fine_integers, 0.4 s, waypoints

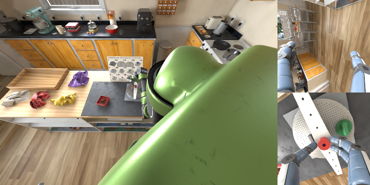R 467 -536 142, -1 -1 -100, -96 -26 1, 30, tips 0 -24 145, 12 24 147, -12 23 147. L 408 408 266, 71 41 -57, -49 -28 -82, 126, tips 0 75 145, 12 -74 147, -12 -74 147. Base. Head -54 56. Camera 74 -59 922, 33 -45 -83, -81 -59 0
46699,-53618,14156,24876,-18981,-84,3028,0,-2391,14484,1152,2352,14699,-1151,2342,14676,40818,40769,26647,-19382,11198,-5849,12610,0,7518,14543,1151,-7407,14654,-1152,-7407,14654,0,0,0,-9383,9738

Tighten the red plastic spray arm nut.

46770,-53596,14193,30270,-8450,-24,3299,0,-2566,14555,1151,2473,14693,-1152,2375,14672,40811,40747,26659,-19382,11195,-5846,12610,0,7519,14542,1151,-7410,14652,-1152,-7410,14652,0,-1,0,-9373,9737
